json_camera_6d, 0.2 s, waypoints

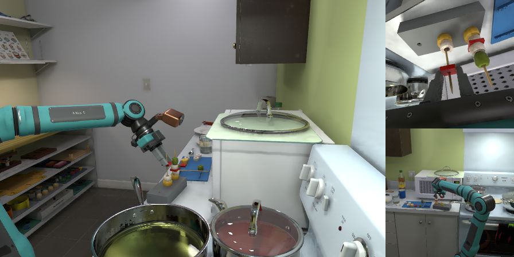R -98 122 1037, 60 80 -3, 35 -23 91, 27. Base. Camera 491, -2 -97 -23
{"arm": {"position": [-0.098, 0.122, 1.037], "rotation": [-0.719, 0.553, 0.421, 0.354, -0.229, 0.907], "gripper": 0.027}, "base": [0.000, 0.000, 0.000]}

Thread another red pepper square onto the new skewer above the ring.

{"arm": {"position": [-0.097, 0.149, 1.044], "rotation": [-0.725, 0.546, 0.420, 0.354, -0.227, 0.907], "gripper": 0.021}, "base": [0.000, 0.001, 0.000]}
